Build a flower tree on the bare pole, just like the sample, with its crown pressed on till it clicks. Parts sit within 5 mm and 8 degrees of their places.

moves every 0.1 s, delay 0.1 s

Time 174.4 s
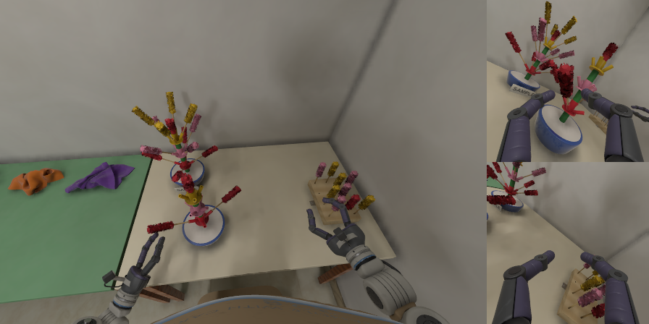C549 R559625319474524593579450535041t500471646i500528647e590591202 L431648304537474589567440455041t500529646i500472646e410604223 E494549

R523506507494515511500
R523506508494515512500
R523505509494515512500
R523506509494515512500
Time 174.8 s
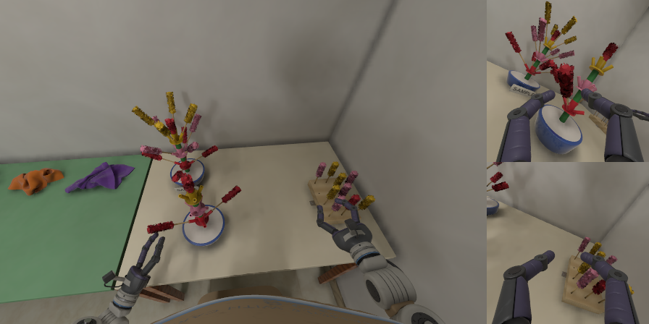C549 R569628322490529595593468520041t500471646i500528647e584593202 L431648304537474589567440455041t500529646i500472646e410604223 E494549

R523506509495515512500
R524506509495515512500
R522506508494514511500
R521506508494513510500
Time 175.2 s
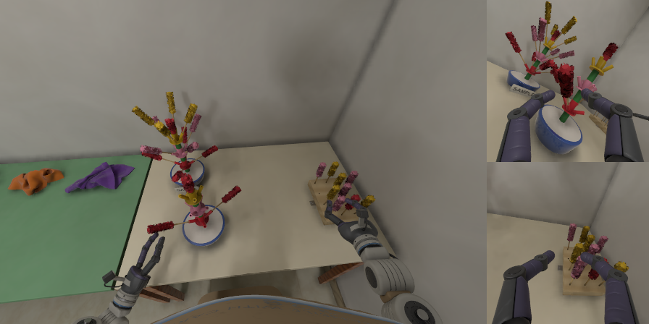C549 R579631326504536593599486501041t500471646i500528647e579596205 L431648304537474589566440455041t500529646i500472646e410604223 E494549

R518504507496511509500
R514502505497509507500
R508501502498505504500
hold
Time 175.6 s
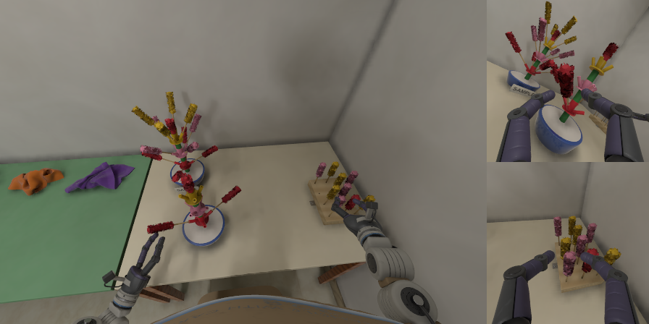C549 R587634329514543589599499485041t500471646i500528647e577599210 L431648304537474589567440455041t500529646i500472646e410604222 E494549

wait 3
R500499500
R500500500
hold
hold
